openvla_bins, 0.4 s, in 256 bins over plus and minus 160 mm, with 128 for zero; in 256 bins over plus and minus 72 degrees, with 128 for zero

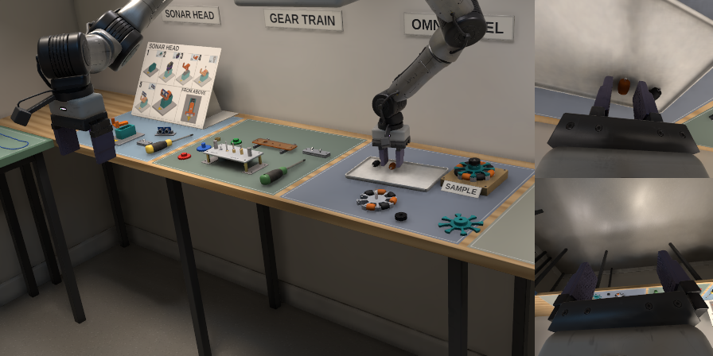R -325 -50 1215, 11 91 39, -78 -16 60, 94. L 355 -49 1920, 11 91 39, -88 -9 47, 34. Base. Camera 1600, -11 -91 -39

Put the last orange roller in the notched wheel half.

128 128 128 128 128 128 255 128 131 129 128 128 128 92 128 128 128
